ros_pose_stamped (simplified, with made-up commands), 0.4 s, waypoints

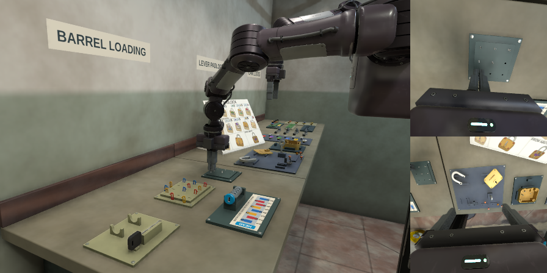R 417 -317 286, 0 0 -100, 0 -100 0, 110. L 553 8 34, 0 0 -100, -100 2 0, 2. Base. Camera 185 856 325, 42 -89 -19, -90 -43 3
right_pose: {position: {x: 0.4174, y: -0.3170, z: 0.2860}, orientation: {x: -1.000, y: 0.000, z: 0.001, w: 0.001}}
right_gripper: {position: 0.1100}
left_pose: {position: {x: 0.5529, y: 0.0077, z: 0.0342}, orientation: {x: 0.701, y: -0.713, z: -0.001, w: 0.001}}
left_gripper: {position: 0.0020}
base: {forward: 0.0000, left: 0.0000, turn_left: 0.000}

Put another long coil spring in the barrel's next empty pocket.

right_pose: {position: {x: 0.4171, y: -0.3166, z: 0.2862}, orientation: {x: -1.000, y: 0.000, z: 0.001, w: 0.001}}
left_pose: {position: {x: 0.4571, y: 0.1266, z: 0.0832}, orientation: {x: 0.702, y: -0.712, z: -0.001, w: 0.001}}
left_gripper: {position: 0.0000}
